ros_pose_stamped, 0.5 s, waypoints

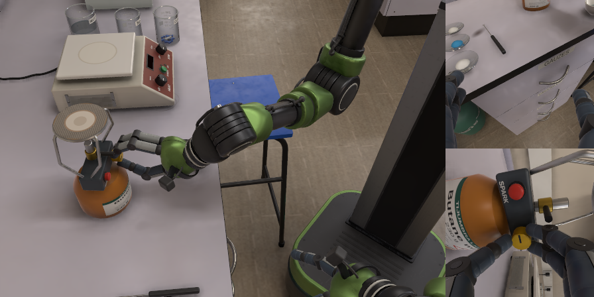R 626 -441 107, 51 -85 -15, 2 -16 99, 15, tips 0 -17 145, 12 16 146, -12 15 146. L 620 -56 59, 29 -80 -53, -96 -21 -21, 126, tips 0 75 145, 12 -74 147, -12 -74 147. Camera 919 51 724, -52 -42 -74, -64 77 1
right_pose: {position: {x: 0.6260, y: -0.4413, z: 0.1071}, orientation: {x: 0.737, y: 0.177, z: 0.194, w: 0.623}}
right_gripper: {position: 0.0149}
right_thumb: {thumb_x: 0.0000, thumb_y: -0.0166, thumb_z: 0.1445}
right_index: {index_x: 0.0115, index_y: 0.0156, index_z: 0.1463}
right_middle: {middle_x: -0.0115, middle_y: 0.0151, middle_z: 0.1461}
left_pose: {position: {x: 0.6204, y: -0.0557, z: 0.0589}, orientation: {x: 0.650, y: -0.585, z: 0.429, w: 0.228}}
left_gripper: {position: 0.1261}
left_thumb: {thumb_x: 0.0000, thumb_y: 0.0752, thumb_z: 0.1454}
left_index: {index_x: 0.0115, index_y: -0.0741, index_z: 0.1465}
left_middle: {middle_x: -0.0115, middle_y: -0.0741, middle_z: 0.1465}

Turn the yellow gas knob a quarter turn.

right_pose: {position: {x: 0.6217, y: -0.4342, z: 0.1067}, orientation: {x: 0.736, y: 0.179, z: 0.193, w: 0.623}}
right_gripper: {position: 0.0222}
right_thumb: {thumb_x: 0.0000, thumb_y: -0.0209, thumb_z: 0.1448}
right_index: {index_x: 0.0115, index_y: 0.0199, index_z: 0.1465}
right_middle: {middle_x: -0.0115, middle_y: 0.0194, middle_z: 0.1463}
left_pose: {position: {x: 0.6202, y: -0.0557, z: 0.0590}, orientation: {x: 0.649, y: -0.585, z: 0.430, w: 0.228}}
